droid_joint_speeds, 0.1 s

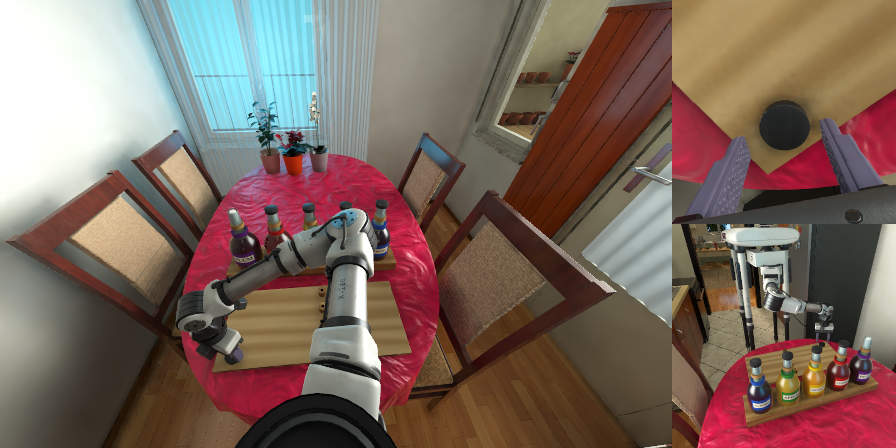R joints 24 93 -111 124 79 -71 134, 551 222 806, 1 0 -100, -53 -85 -1, 58. Torso joints 667. Base. Head -11 40. Camera 253 -17 1469, 75 -15 -64, -20 -98 0

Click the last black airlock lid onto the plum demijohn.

[0.01, -0.08, -0.10, -0.04, -0.12, 0.05, -0.02, 0.47, 0.000, 0.000, 0.000, 0.00, 0.00, 0.00]
